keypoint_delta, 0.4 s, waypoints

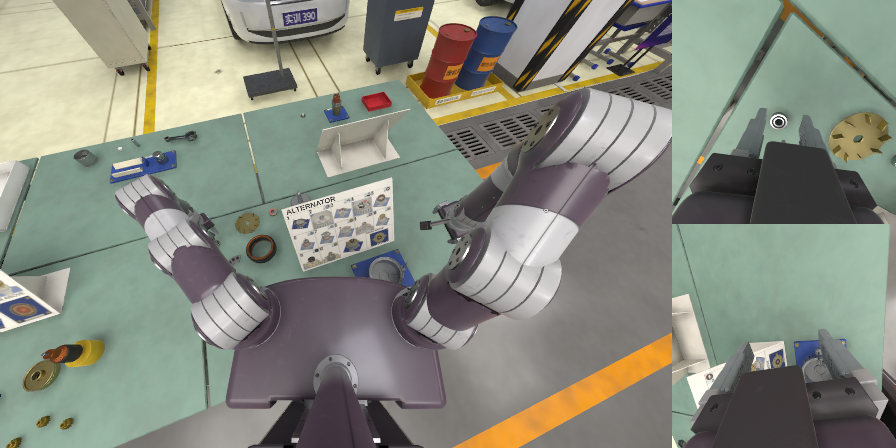R 352 638 335, 19 92 33, 37 24 -90, 94. L -539 864 405, -8 99 7, 71 0 71, 48. Base. Head 0 62. Camera 918, 0 88 47, 100 0 0

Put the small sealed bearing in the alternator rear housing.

R500500500500500500500500500 L513533481500499499499499499 B500500500 E500500
